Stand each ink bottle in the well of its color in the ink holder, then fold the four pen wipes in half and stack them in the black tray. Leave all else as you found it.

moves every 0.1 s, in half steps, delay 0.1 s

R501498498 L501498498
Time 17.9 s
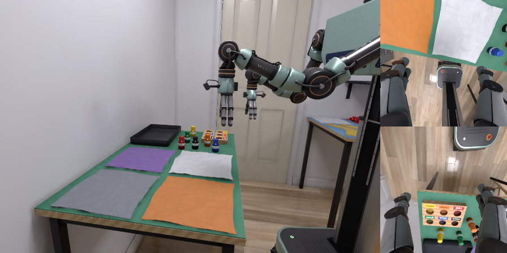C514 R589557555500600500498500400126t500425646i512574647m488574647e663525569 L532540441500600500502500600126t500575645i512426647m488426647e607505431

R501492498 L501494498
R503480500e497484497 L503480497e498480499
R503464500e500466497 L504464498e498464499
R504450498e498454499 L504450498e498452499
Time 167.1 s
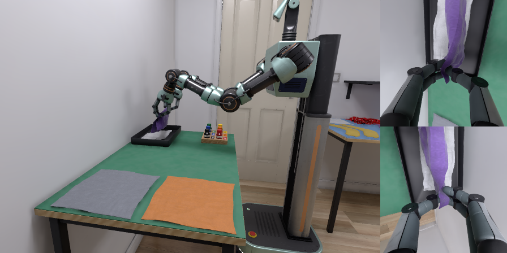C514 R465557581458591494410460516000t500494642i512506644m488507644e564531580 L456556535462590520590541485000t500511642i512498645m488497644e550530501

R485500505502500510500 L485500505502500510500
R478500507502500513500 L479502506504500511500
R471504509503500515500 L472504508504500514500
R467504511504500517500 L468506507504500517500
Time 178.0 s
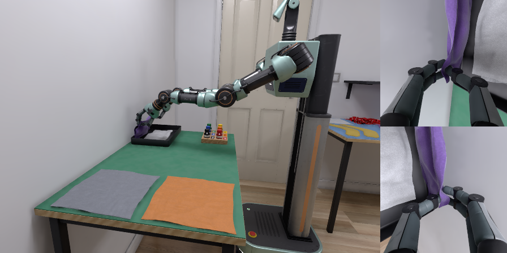C514 R437570587427568499432427512000t500494642i512507644m488507645e560526585 L429570540432568527568573488000t500511643i512498646m488497644e544524498

R517504496498500490500 L517504496498500490500
R524504497498500487500 L525502495498500487500
R528502495498500487500 L528500495498500487500
R529500494498500487500 L528500495498500487500
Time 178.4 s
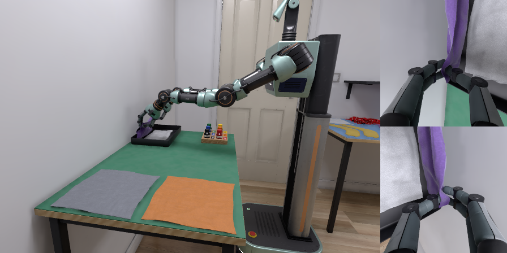C514 R440572587432573498427433513000t500494642i512507644m488507645e560525585 L432572539437573526573567487000t500511643i512498646m488497644e544524498

R528500495498500487500 L528502495498500487500
R525500495498500487500 L526502494498500487500
R525502495498500487500 L526502494498500487500
R526502494499500489500 L526502494498500487500
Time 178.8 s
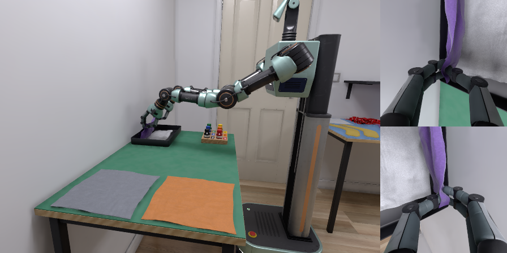C514 R445573586439579497421440514000t500494642i512507644m488507645e561527585 L437573538444579524579560486000t500511643i512498646m488497644e546526498

R525504495498500490500 L525502495498500490500
R524504497498500490500 L524504497499500492500
R524508497499500492500 L522508496499500492500
R522512496499500492500 L522510496498500493500
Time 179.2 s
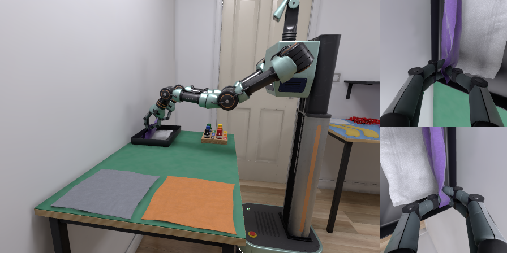C514 R450574585445584496417446515000t500494642i512507644m488507645e562529584 L442574538450583524583554486000t500511643i512498646m488497644e547528498

R521514494498500493500 L521514494498500493500
R520514496498500493500 L521516497498500493500
R520516496500500494500 L520516496498500493500
R520518496500500494500 L518516497498502493500
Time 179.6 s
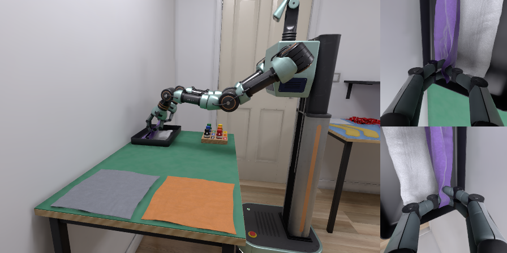C514 R454578584449586495414451515000t500494642i512507644m488507645e564531584 L446578537454586522586549485000t500511643i512498646m488497644e548529498

R520518496498500493500 L520518496500502494500
R518516497498500493500 L520518496500500494500
R518518500500500494500 L520518496500500494500
R520518499500500494500 L517516496500500494500
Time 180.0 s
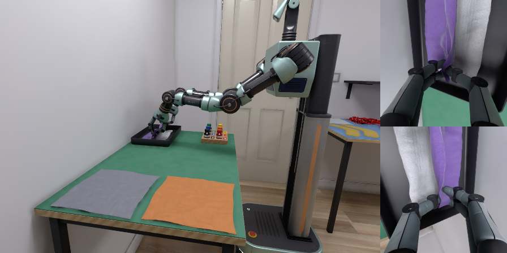C514 R457581584453588494412454516000t500494642i512507644m488507645e565532583 L449582536458588522587546484000t500511643i512498646m488497644e550531498

R517516499 L517516496
R515514497500500497500 L515514495500500497500
R511510499 L511510496500500497500
R508506499 L508506497
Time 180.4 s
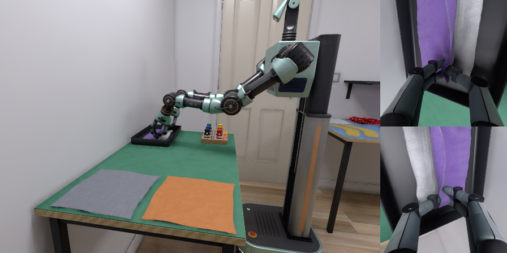C514 R461586583456590494411457516000t500494642i512507644m488507645e566534583 L452586536461589522589543484000t500511643i512498646m488497644e551533498

hold
hold
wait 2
R501494498 L500494500499500502500
R498492499500500503500 L499492502500500503500
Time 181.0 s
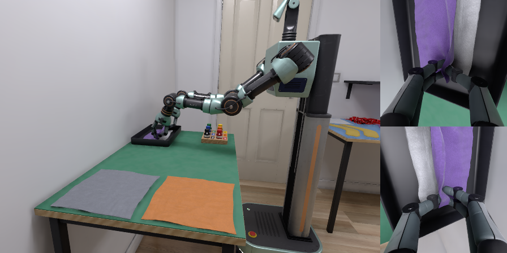C514 R461587583456590494411457516000t500494642i512507644m488507645e567535583 L453587535461590522589542484000t500511643i512498646m488497644e551534497

R494488500500500506500 L496488502500500506500
R494484500502500507500 L493484502502500507500
R492482501502500507500 L492480503501500508500
R492482501501500508500 L492480503501500508500
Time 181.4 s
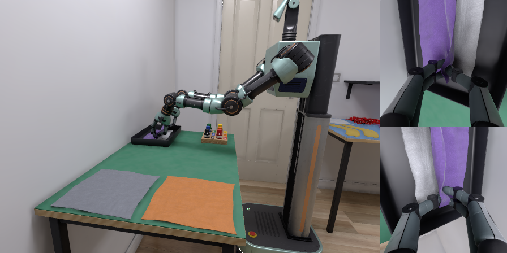C514 R460585583453588495412455516000t500494642i512507644m488507645e567535583 L451585536458588522588545484000t500511643i512498646m488497644e552534498

R490478502501500508500 L492480503501500508500
R490478502501500508500 L490480502502500507500
R489478501502500510500 L490480502502500507500
R490480502502500507500 L489480501501500508500
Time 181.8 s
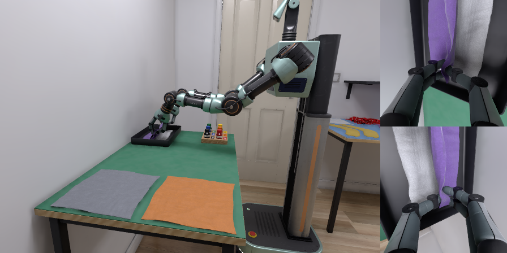C514 R457581584448585495415450516000t500494642i512507644m488507645e567535583 L449581537454586523585550484000t500511643i512498646m488497644e552534498

R494482500502500504500 L494482500
R503484500 L504484498
R515492497500500497500 L515490497500500497500
R524496497498500493500 L522496496500500494500
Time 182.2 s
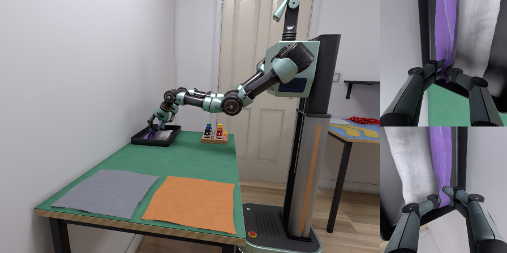C514 R456578584445584496417447515000t500494642i512507644m488507645e567535582 L447578537451584523583553485000t500511643i512498646m488497644e552534498

R522500496498500493500 L525502495499500492500
R522506496498500493500 L522506496498500493500
R520510496498500493500 L520510496498500493500
R518512497498500493500 L517512496498500493500
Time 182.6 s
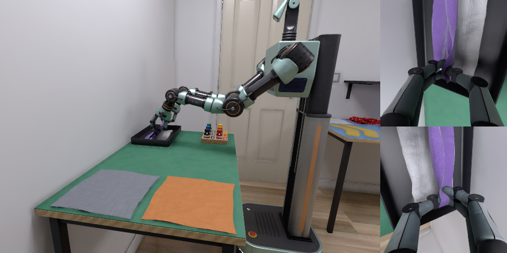C514 R460578583449586495414451516000t500494642i512507644m488507645e569537582 L451578536454586522586549484000t500511643i512498646m488497644e554536499

R517514496498500493500 L517514496498500493500
R515516497498500493500 L514516496500500494500
R513516498498500493500 L514518496498500493500
R511518499498500493500 L513516498498500493500
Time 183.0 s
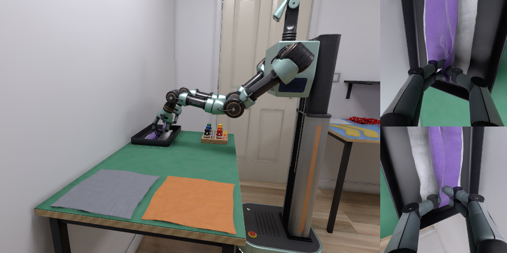C514 R463582582454588494412455516000t500494642i512507644m488507645e570537581 L455582535459588521588545484000t500511643i512498646m488497644e555536499

R511516499500500494500 L510514498498500493500
R510514501500500494500 L508514497500500494500
R508510499500500494500 L505510497500500494500
R506506500 L505508497
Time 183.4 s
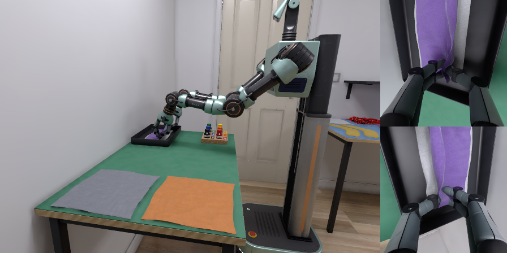C514 R465586582458590493410459517000t500494642i512507644m488507645e569537582 L456585535463591520590540483000t500511643i512498646m488497644e554536498

hold
hold
hold
hold
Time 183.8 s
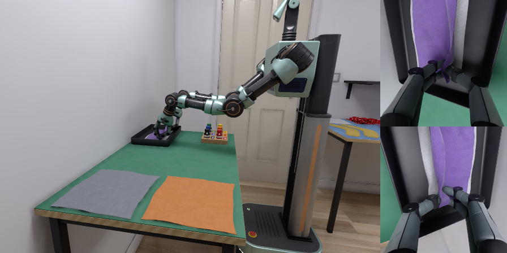C514 R465587582459591493410461517000t500494642i512507644m488507645e569537582 L457587535464591520591539483000t500511643i512498646m488497644e554536498

L503498500
hold
R501498498
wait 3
R500494500 L500496500
R497492500 L497492500
R496490502500500503500 L494490500500500503500
R495490503 L494488500502500504500
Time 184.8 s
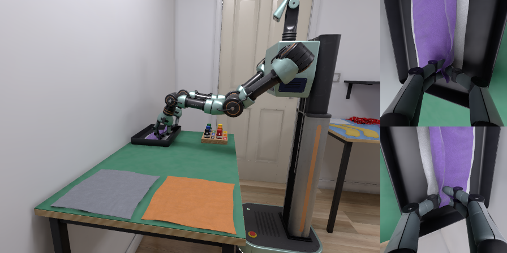C514 R465586582459591493410461517000t500494642i512507644m488507645e568536582 L456586535464591520591539483000t500511643i512498646m488497644e553535498

R493488502499498504500 L494486500503500505500
R490486502500498506500 L492484501503500505500
R490484502502500507500 L490484502502500507500
R487480502501500508500 L487482502502500507500
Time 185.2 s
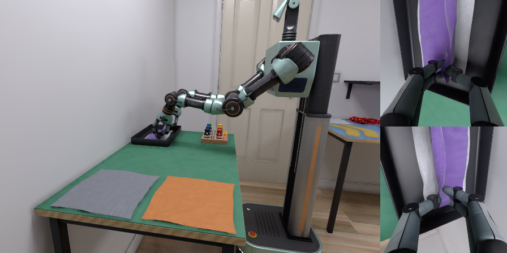C514 R463584583457590493411458516000t500494642i512507644m488507645e568536583 L454584535461590522589542484000t500511643i512498646m488497644e553535498

R486480504501500508500 L486480504502500507500
R485478505499498510500 L485478503502500510500
R483476504501498511500 L483478504504502511500
R482474503500500513500 L482476503504502511500
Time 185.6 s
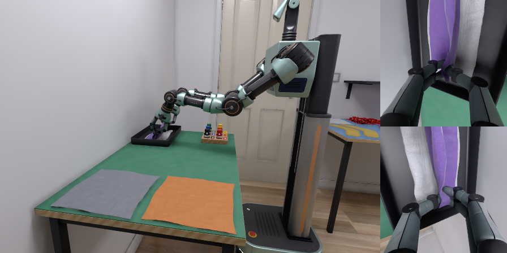C514 R459581583451587493413453516000t500494642i512507644m488507645e567535583 L451580536456587523587547485000t500511643i512498646m488497644e552534498

R482472503501500514500 L482472503505500512500
R483472504501498514500 L483472501504500514500
R483472504501498514500 L483472501504502514500
R483474504501498514500 L482472503505502515500
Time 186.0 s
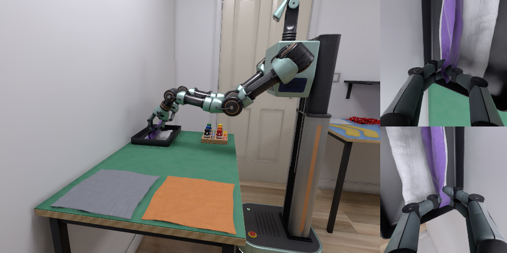C514 R455576584444583493417446515000t500494642i512507644m488507645e567535583 L447576537450583525583554485000t500511643i512498646m488497644e552534498

R480474504500498516500 L482474503505502515500
R480476504500498516500 L479476503505502515500
R476478506501498517500 L476476503505502515500
R474478506501498517500 L473478503505502515500
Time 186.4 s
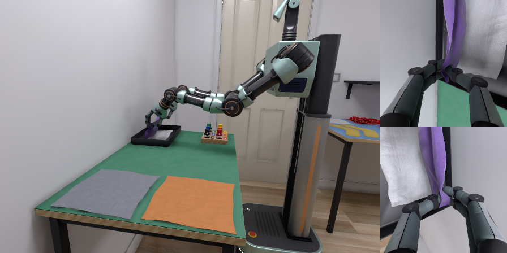C514 R450571585436576492424437514000t500494642i512507644m488507645e567535584 L442570537442576529576564486000t500511643i512498646m488497644e552535497

R471480506501498517500 L472482505505502515500
R471482506501498517500 L469484505505502515500
R474486506500498516500 L473486503505502515500
R478490504500498516500 L477490502505502515500
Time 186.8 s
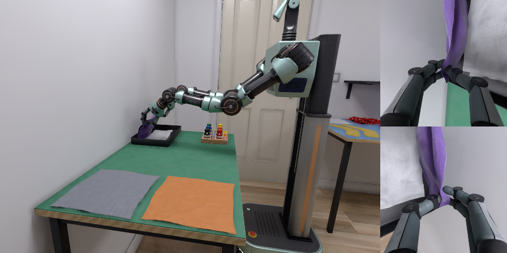C514 R445567586428569492431429512000t500494642i512506644m488507645e566534586 L436567539435569532569571487000t500511643i512498646m488497644e550533496

R486506501501498511500 L487506502505502512500
R493522502501498508500 L492520501503502508500
R500530500500498506500 L500530500502502504500
R508534499 L507532498502500504500
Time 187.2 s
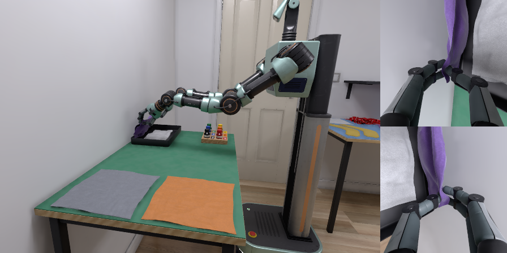C514 R440568587422562490438423511000t500494642i512506644m488507645e565533587 L431568539429561536562578489000t500511643i512498646m488497644e549532495

R521530497500500503500 L522530496
R534524495 L535524493
R539518491 L538516493
R541518493 L541520493
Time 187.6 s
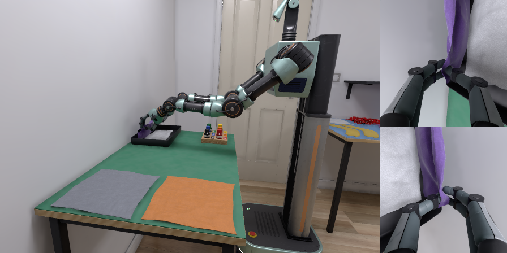C514 R443574587421560490439421511000t500494642i512506644m488507645e569537586 L434574539428560536561579490000t500511643i512498646m488497644e553537494

R535518493498500499500 L535518493
R532518493500500497500 L534518495500500497500
R532516493500500497500 L531516495
R529514494 L529516494500500497500
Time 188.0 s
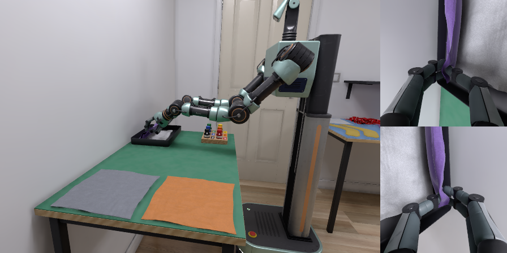C514 R450579585421561490438422511000t500494642i512506644m488507645e576544584 L442579537429560536561578490000t500511643i512498646m488497644e560543494

R525514495498500499500 L525514495
R522514496500500497500 L522514496500500497500
R521512497 L520512496
R518512497 L517510496
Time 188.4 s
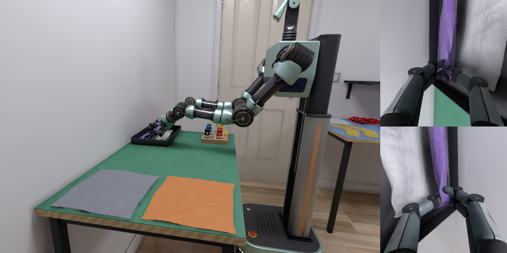C514 R455582584422562490438423511000t500494642i512506644m488507645e580547583 L446582537430561536562578489000t500511643i512498646m488497644e565547494

R515508497 L515508497
R513506498 L513508498498502499500
R510504498498500499500 L510504498
R507504498 L507502498
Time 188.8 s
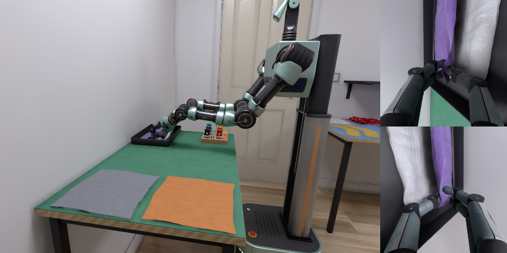C514 R458585584422562490437423511000t500494642i512506644m488507645e583549582 L450585536431562536563577489000t500511643i512498646m488497644e567548494

hold
hold
hold
R503494500t500513493i500490495m500488495 L503496500t500485492i500514492m500510495
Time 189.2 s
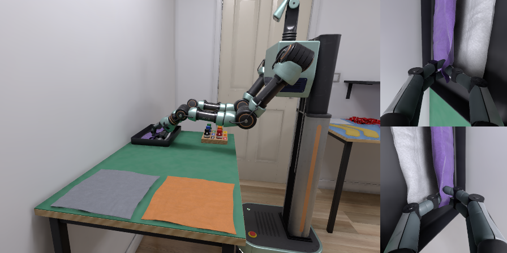C514 R459585584423563490436424512000t500494642i512506644m488507645e584549582 L450585536431563536563577488000t500511643i512498646m488497644e568549494

R503492500t500497499i500504499m500503499 L503494500t500500498i500496498m500494500
R503492500t500479503i500521502m500520502 L503492500t500517502i500481500m500478502
R503492500t500472503i500524502m500523502 L501492498t500524503i500475501m500472503
R501492498t500475503i500523502m500523502 L501492498t500522503i500476502m500475502
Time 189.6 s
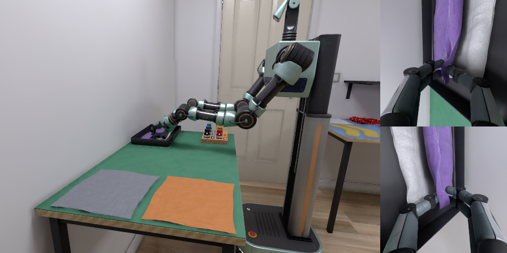C514 R459584584423563490436424512016t500484644i512516645m488516646e584549582 L450584536431563536563577488013t500518643i512489645m488486645e568549494

R501492498t500487501i500512501m500512501 L501490498i500482501
R500492500m500506500 L503490500t500504500m500494500
R502492501t500499500 L503492500i500495500
R504492501501500498500 L503494500
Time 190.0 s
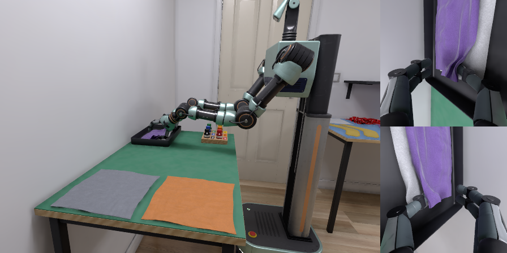C514 R459583584423563490436424512050t500466645i512533647m488533647e583549582 L450583536431563536563577488050t500535645i512468647m488467647e568549494

R506494502 L503494497501500498500
R506494502 L505494494500498497500
R507492504500500497500 L507492492500498497500
R510490504500500494500 L508490494498500496500
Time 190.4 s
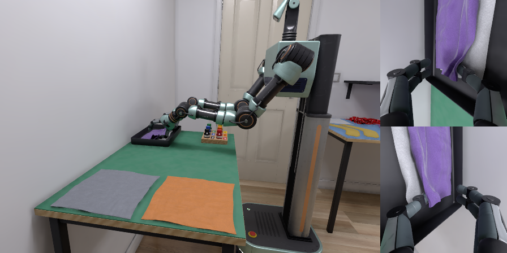C514 R459582584423563490436424511050t500466645i512533647m488533647e584549582 L451582535431564536564576489050t500535645i512467647m488467647e568549494

R512486505500502494500 L508488491498500493500
R513484506499502492500 L509486489499500492500
R513484506499502489500 L510484488498500490500
R513482506499500489500 L510482488496500489500
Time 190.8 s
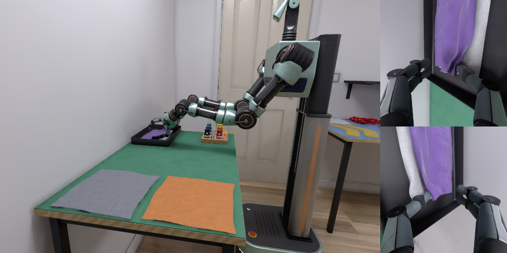C514 R462580585427568490432428512050t500466645i512533647m488533647e584549582 L453580533435567535568572488050t500535645i512467647m488467647e568549494

R515482505499500489500 L512480489496500486500
R516480506499502486500 L513480488496498486500
R518478507499502483500 L513480488495498485500
R517478504499502480500 L515480489494498482500
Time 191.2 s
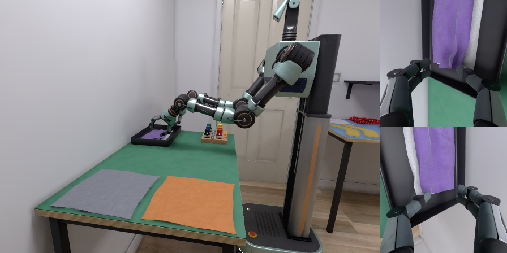C514 R464577587432573490426434513050t500466645i512533647m488533647e582548583 L455577531440573533574566487050t500535645i512467647m488467647e566548493

R517478504500502479500 L513476491494498479500
R511476502500502479500 L511476494493498481500
R508474499500502476500 L508474497491498479500
R505472497500502476500 L507472501491496477500
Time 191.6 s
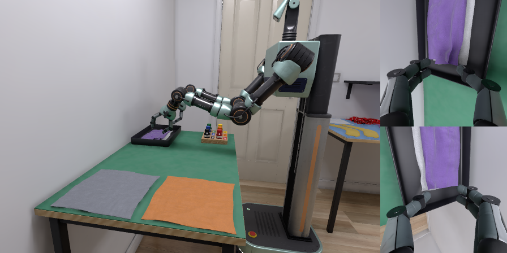C514 R467573588444582491418445514050t500466645i512533647m488533647e577545583 L457574529450582529582555486050t500534645i512467647m488467647e562544494

R504468495501504474500 L505468504490496475500
R504468495502504476500 L505468504488498477500
R502466494502502476500 L505466504489498480500
R501472493503502479500 L502470504492498482500
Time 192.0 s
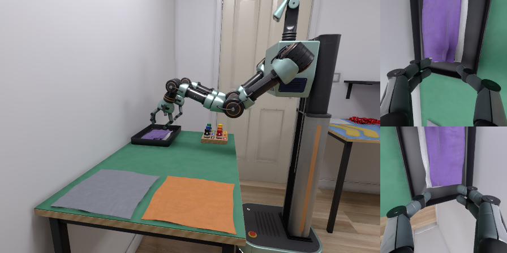C514 R468567587461592493409462516050t500466645i512533647m488533647e569537584 L458567530466592521591537484050t500534645i512467647m488467647e554536497

R501476493502502483500 L503476505492498485500
R502482494500502487500 L505482504495498488500
R503486497501500490500 L505486504497500492500
R501490498 L502492501498500496500
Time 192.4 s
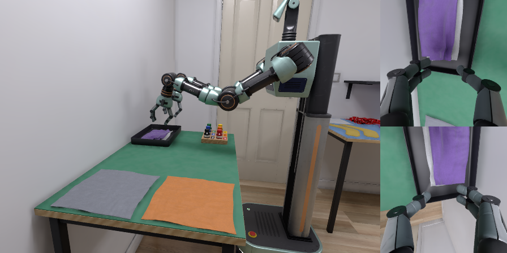C514 R468563586472596494405473517050t500466645i512533647m488533647e562529584 L459563531475596516595527484050t500534645i512467647m488467647e547528499

L503496500498500499500
hold
L503498500
hold
B499503500
B497509500
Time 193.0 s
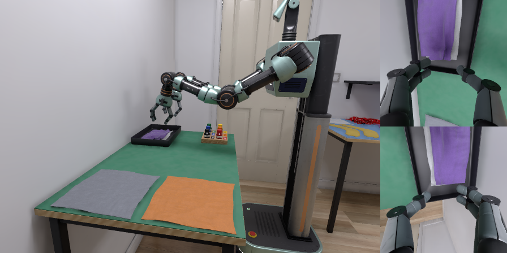C514 R468562586473596495405474517050t500466645i512533647m488533647e561527584 L459563531477596515595526483050t500534645i512467647m488467647e546526499

B494517500
B491524500
B489531500
B487537500
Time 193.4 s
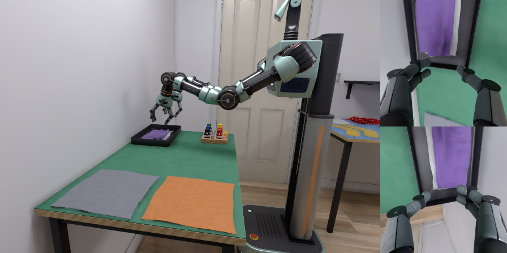C514 R469563580473596494405474517050t500466645i512533647m488533647e562527578 L460563525477596515595526483050t500534645i512467647m488467647e548527492

R503498497 B485542500
B483547501
B481553501
B480558500
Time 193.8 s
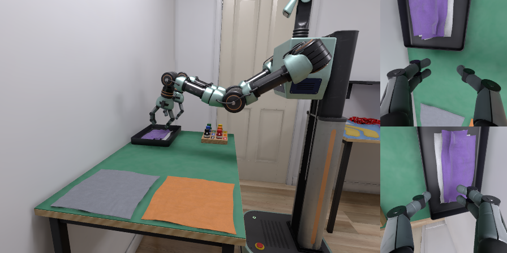C514 R472563565473596495405474517050t500466645i512533647m488533647e565527560 L462563510477596515595526483050t500534645i512467647m488467647e551527475

B478562500
B477566500
B476568501
B475570501
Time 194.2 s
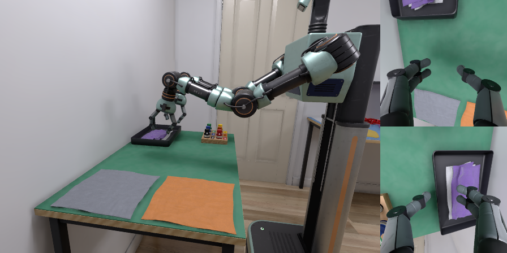C514 R477563535473596495405474517050t500466645i512533647m488533647e570527534 L467563480476596515595526484050t500534645i512467647m488467647e555527448

B475570501
B475570500
B475570500
B475571500
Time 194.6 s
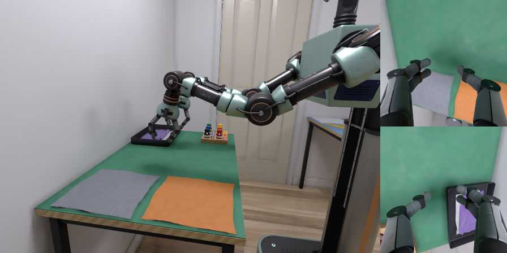C514 R482562504473596495405474516050t500466645i512533647m488533647e575527503 L472563449476596515595526484050t500534645i512467647m488467647e560527418

B475569500
B476568501
B477564501
B479560500
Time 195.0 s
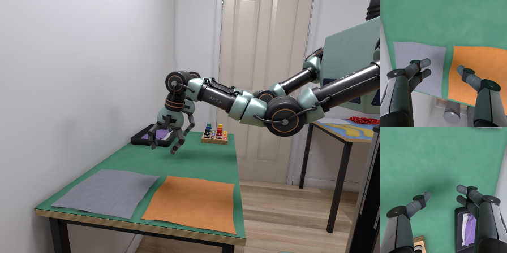C514 R487563473473596495405474516050t500466645i512533647m488533647e580527472 L478563419476596515595526484050t500534645i512467647m488467647e566527387

B480556500
B481552500
B484546500
B485542500
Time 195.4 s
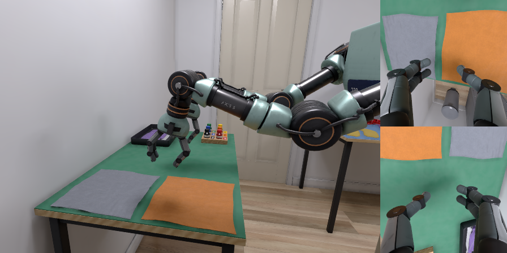C514 R491563448473596495405474516050t500466645i512533647m488533647e584527448 L482563394476596515595526484050t500534645i512467647m488467647e570526362

B488535500
B489529501
B492522500
B495515500
